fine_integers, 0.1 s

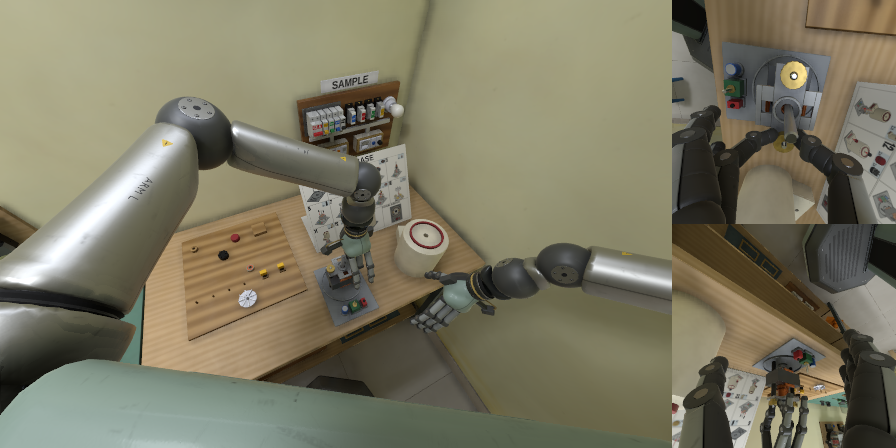R 400 -207 947, 11 46 -88, -97 25 1, 126, tips 0 -76 145, 23 74 147, 0 74 147, -23 74 146. L 491 3 956, -1 1 -100, 85 52 0, 13, tips 0 17 144, 23 -78 145, 0 -14 145, -23 -78 145. Base. Head 7 51. Camera 131 7 1573, 62 7 -78, 11 -99 0
39970,-20706,94741,-16649,21546,4264,12610,0,-7550,14472,2303,7393,14663,0,7374,14659,-2303,7414,14630,49116,279,95618,-15272,-27309,-138,1279,0,1653,14419,2303,-7754,14510,0,-1397,14511,-2303,-7759,14502,0,0,0,1151,8897

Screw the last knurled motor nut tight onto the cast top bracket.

39958,-20674,94750,-16654,21555,4258,12610,0,-7587,14455,2303,7438,14668,0,7448,14634,-2303,7355,14618,49175,46,95675,-17151,-26269,-71,51,0,-505,13450,2303,-7744,14518,0,1480,12923,-2303,-7721,14519,-9,10,2,1149,8897
